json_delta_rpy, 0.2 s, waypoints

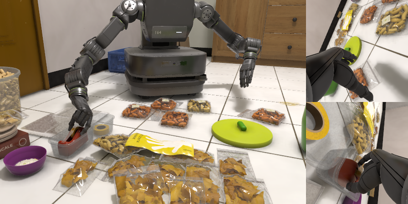R 627 -474 62, 43 -46 -77, 71 71 -3, 29, tips 13 12 104, 13 69 105, 6 38 53, -9 36 47, -19 35 43. L 407 311 131, 18 14 -97, -62 79 -1, 81, tips 13 10 103, 18 -89 104, 3 -90 105, -10 -90 102, -24 -88 86. Camera 1429 -384 428, -92 21 -32, 22 98 0

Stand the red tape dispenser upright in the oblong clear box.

{"right": {"position": {"x": -5.1, "y": 4.0, "z": -7.2}, "grip": 0.17, "thumb": {"thumb_x": -0.3, "thumb_y": 13.2, "thumb_z": -2.0}, "index": {"index_x": 1.1, "index_y": -14.1, "index_z": -2.1}, "middle": {"middle_x": 0.0, "middle_y": -1.0, "middle_z": 1.2}, "ring": {"ring_x": -0.2, "ring_y": 0.2, "ring_z": 0.0}, "little": {"little_x": 0.3, "little_y": 0.0, "little_z": 0.0}}, "left": {"position": {"x": 0.3, "y": -0.7, "z": -0.6}, "rotation": {"roll": -0.3, "pitch": -0.2, "yaw": 0.5}}}
